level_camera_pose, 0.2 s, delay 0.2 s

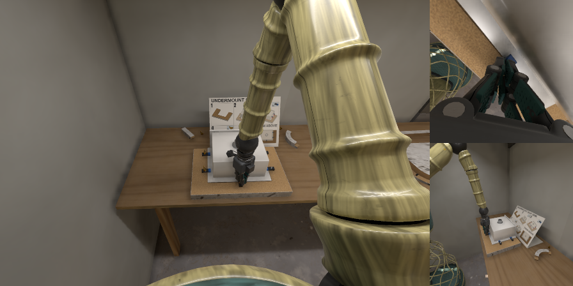R 123 687 530, 0 100 1, 80 -1 59, 3. Base. Head -19 41. Camera 1608, 0 66 75, 100 0 0
R531672382500600501580499559003 B500500500 E500500

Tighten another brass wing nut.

R531672382500600500580500560018
